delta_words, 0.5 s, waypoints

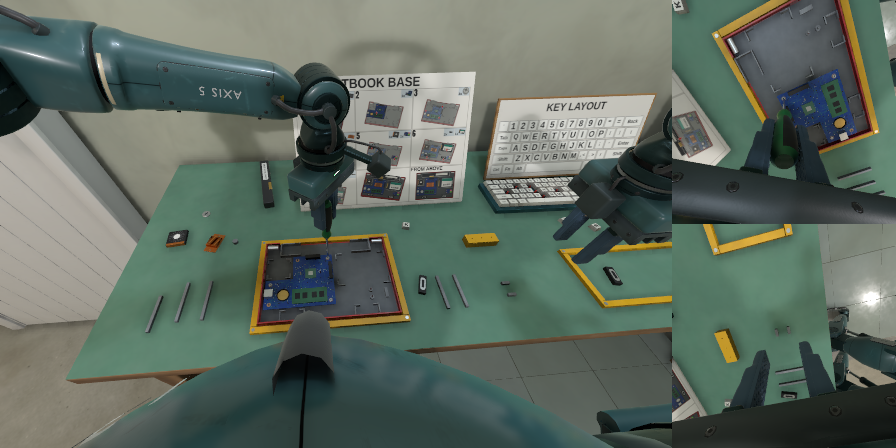R 366 324 249, 0 100 0, 9 0 -100, 34. L -19 342 325, 0 100 0, -54 0 -84, 22. Base. Head -5 48. Camera 1299, 0 74 67, 100 0 0

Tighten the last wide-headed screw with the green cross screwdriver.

R right 0 L near 2 ccw 69 close 22 B500500500
